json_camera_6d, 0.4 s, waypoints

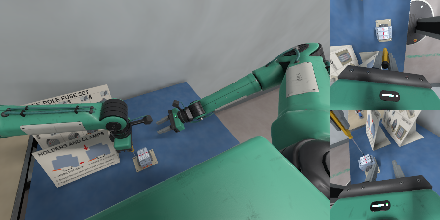R -28 88 669, -85 42 30, -15 -76 63, 44. L -143 146 529, -1 64 77, 15 76 -63, 17. Base. Camera 724, 0 -64 -77
{"right": {"position": [-0.028, 0.088, 0.669], "rotation": [-0.499, -0.497, -0.710, -0.148, -0.758, 0.635], "gripper": 0.044}, "left": {"position": [-0.143, 0.146, 0.529], "rotation": [0.988, -0.114, 0.101, 0.152, 0.761, -0.630], "gripper": 0.017}, "base": [0.000, 0.000, 0.000]}

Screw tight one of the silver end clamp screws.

{"right": {"position": [-0.028, 0.088, 0.669], "rotation": [-0.499, -0.494, -0.712, -0.148, -0.761, 0.631], "gripper": 0.044}, "left": {"position": [-0.141, 0.148, 0.531], "rotation": [0.690, -0.548, 0.473, 0.724, 0.534, -0.437], "gripper": 0.000}, "base": [0.000, -0.001, 0.000]}
